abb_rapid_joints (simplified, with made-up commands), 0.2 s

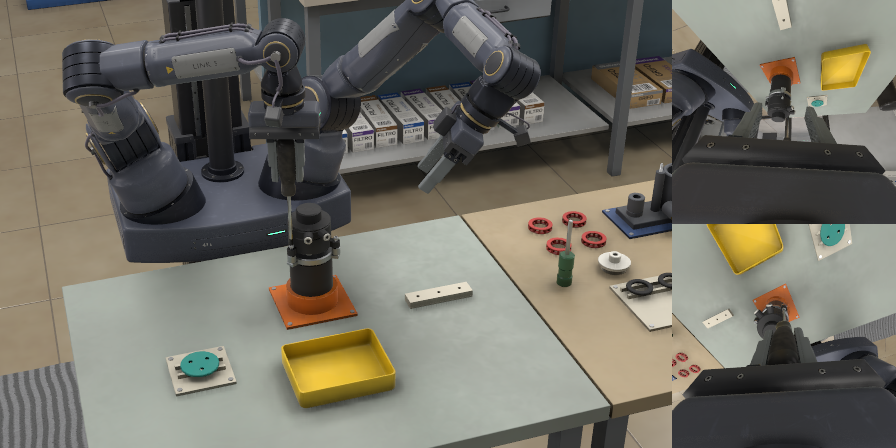R joints -7 46 62 74 -48 100 -95, 432 26 285, 0 0 -100, -34 -94 0, 29. L joints 28 31 32 65 -3 99 -107, 485 251 269, -20 -54 -82, 94 -34 0, 61. Torso joints 530. Base. Camera 1968 -352 1146, -82 24 -52, 30 95 -2
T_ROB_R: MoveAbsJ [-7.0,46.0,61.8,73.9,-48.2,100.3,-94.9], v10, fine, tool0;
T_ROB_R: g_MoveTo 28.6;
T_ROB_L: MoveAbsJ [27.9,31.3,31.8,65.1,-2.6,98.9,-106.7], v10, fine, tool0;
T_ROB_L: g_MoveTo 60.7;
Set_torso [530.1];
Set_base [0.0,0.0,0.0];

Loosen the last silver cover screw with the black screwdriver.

T_ROB_R: MoveAbsJ [-6.8,46.2,61.7,74.1,-48.3,100.1,-95.4], v10, fine, tool0;
T_ROB_R: g_MoveTo 18.6;
T_ROB_L: MoveAbsJ [27.9,31.3,31.8,65.0,-2.6,99.0,-106.6], v10, fine, tool0;
Set_base [-0.1,0.0,0.0];
